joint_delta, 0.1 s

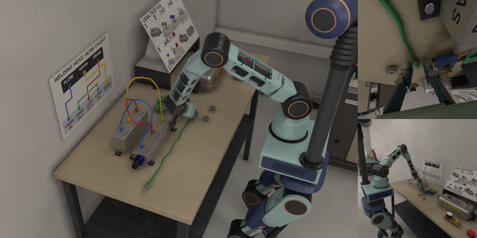R joints -22 52 -17 108 -51 43 -36, 485 -137 24, 0 -72 -69, 100 1 0, 28. Torso joints 369. Base. Camera -39 1266 1204, 30 -72 -63, -92 -39 0

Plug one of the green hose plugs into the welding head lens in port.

R500501500499500500501472 B500500500
